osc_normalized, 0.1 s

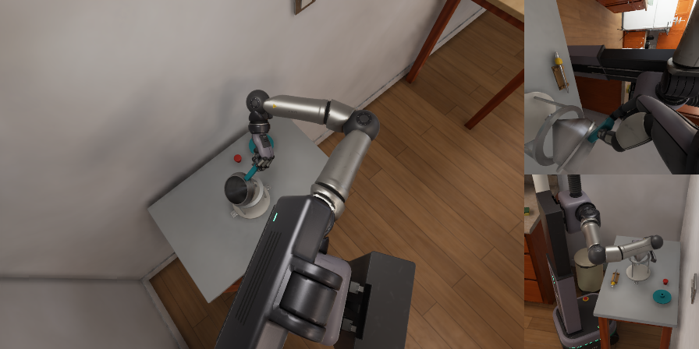R 274 -313 250, 37 53 -76, -82 57 0, 5, tips 13 27 104, 13 51 104, 6 38 53, -9 36 48. Base. Camera 62 -15 1113, 20 -30 -93, -95 -29 -11

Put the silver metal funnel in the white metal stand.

[-0.019, -0.030, -0.061, 0.000, 0.000, 0.000, 1.00, 0.000, 0.000, 0.000, 0.000, 0.000, 0.000, 0.000, 0.000, 0.000, 0.000, 0.000, 0.000, 0.000, 0.000, 0.000]
